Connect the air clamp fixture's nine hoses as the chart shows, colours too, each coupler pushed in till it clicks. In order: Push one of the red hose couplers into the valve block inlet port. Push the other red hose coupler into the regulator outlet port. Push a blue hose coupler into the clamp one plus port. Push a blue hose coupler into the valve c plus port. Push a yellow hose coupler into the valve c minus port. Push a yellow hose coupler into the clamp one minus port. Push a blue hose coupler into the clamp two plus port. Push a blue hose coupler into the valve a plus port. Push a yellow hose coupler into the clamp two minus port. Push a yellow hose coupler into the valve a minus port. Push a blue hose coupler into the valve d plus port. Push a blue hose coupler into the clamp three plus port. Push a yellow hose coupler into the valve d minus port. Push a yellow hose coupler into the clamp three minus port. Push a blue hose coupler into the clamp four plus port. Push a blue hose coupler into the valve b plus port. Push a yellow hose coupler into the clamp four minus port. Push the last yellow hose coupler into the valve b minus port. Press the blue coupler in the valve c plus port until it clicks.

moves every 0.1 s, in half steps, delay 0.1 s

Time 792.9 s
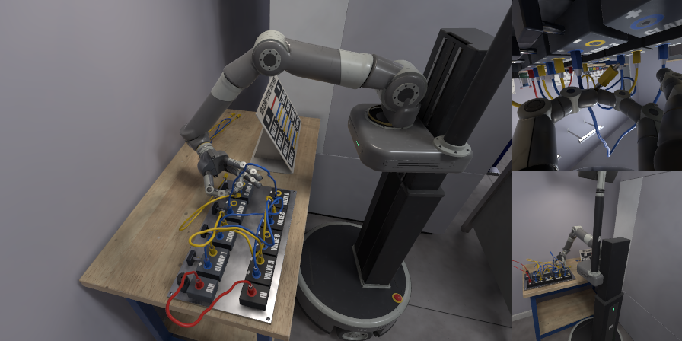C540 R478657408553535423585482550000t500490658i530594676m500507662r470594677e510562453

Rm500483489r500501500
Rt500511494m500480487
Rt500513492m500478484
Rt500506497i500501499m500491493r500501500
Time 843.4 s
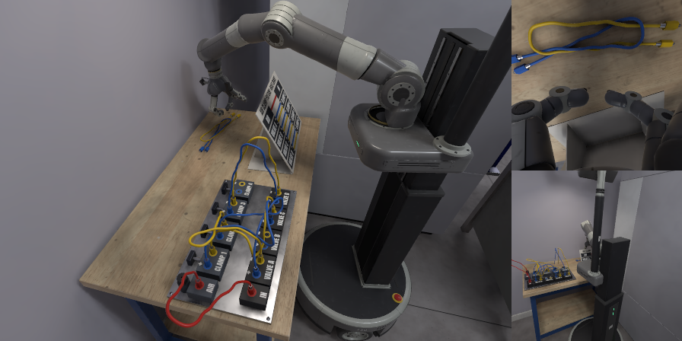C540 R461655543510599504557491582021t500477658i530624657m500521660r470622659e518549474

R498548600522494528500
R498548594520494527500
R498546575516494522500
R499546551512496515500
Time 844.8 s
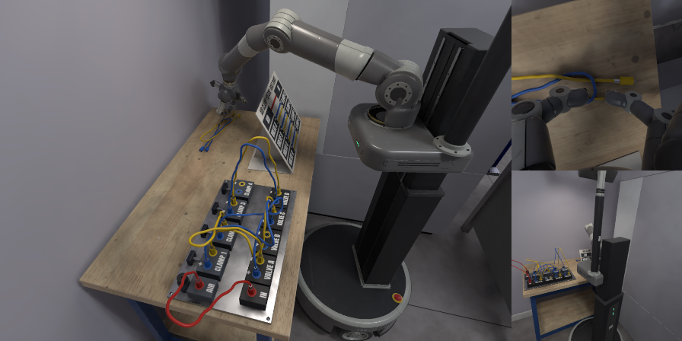C540 R460672570485596522553489584021t500477658i530624657m500521660r470622659e521556486

R506538500t500501499i500500499m500497499r500503497
R504538501t500507497i500496503m500489495r500501499
R503534501t500500502i500503498m500503503r500506495
R502526499t500502500i500500501m500496500r500504497
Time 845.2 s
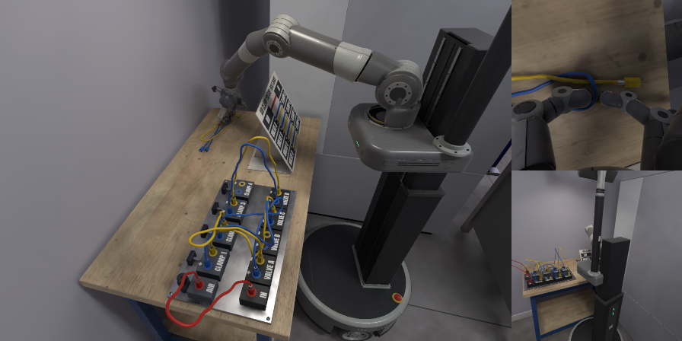C540 R461680570485597522553489584008t500481656i530622659m500513656r470619662e520560487

R502520499t500498502i500503498m500505504r500505496
R500512500t500499501
R500506500
Rr500502498
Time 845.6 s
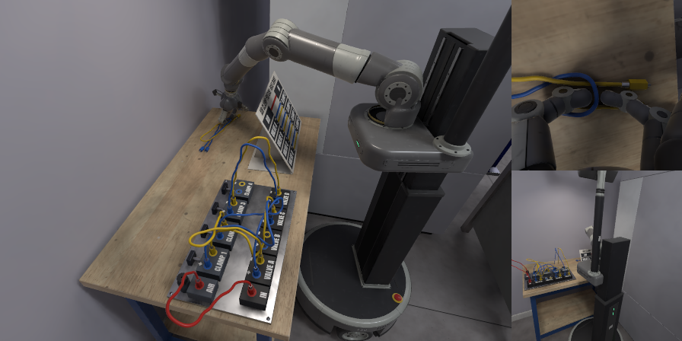C540 R461683570485596522553489584012t500481657i530625657m500516660r470623658e520563488

Rt500499501m500501500
R500502500498500501500
hold
hold
Rt500504501m500495500r500502498
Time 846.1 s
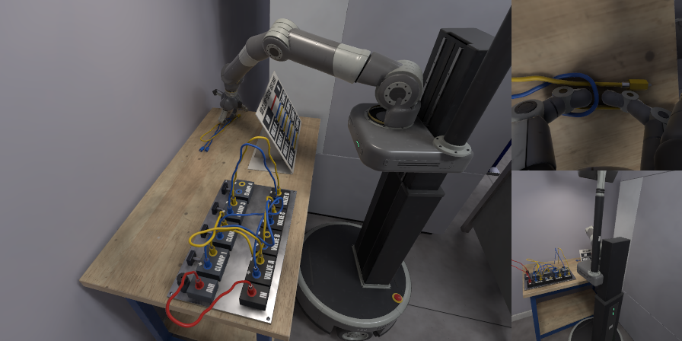C540 R461683570485597521553490584013t500481657i530625657m500517660r470623659e520563488

hold
Rt500504501m500495500
Rt500504501m500495500r500502498
Rt500503500m500495500
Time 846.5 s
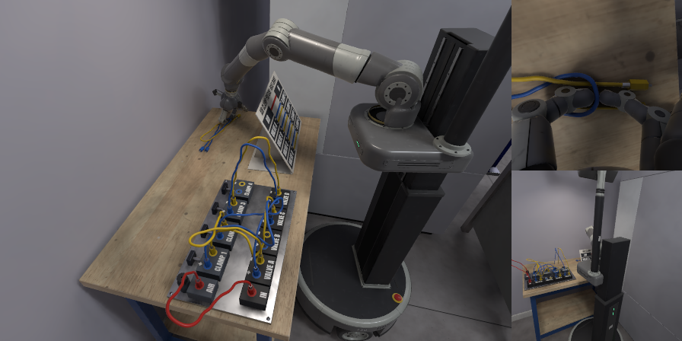C540 R461683570485597521553490584005t500484658i530625657m500513660r470622659e520563488

Rt500504500m500494500
Rt500500499m500498499
Rt500506496i500498502m500488493r500501499
Rt500513492i500494505m500479486r500498502
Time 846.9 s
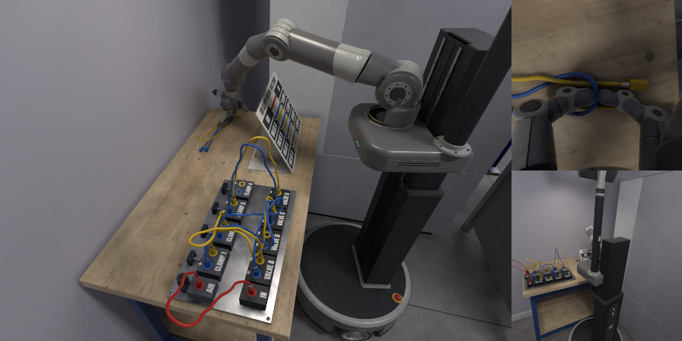C540 R461683570485597521553490584002t500485659i530625657m500511662r470622660e520563488

Rt500518489i500491508m500472480r500494505
Ri500492507r500492506
Ri500492506r500491506
Ri500492506m500473482r500493505
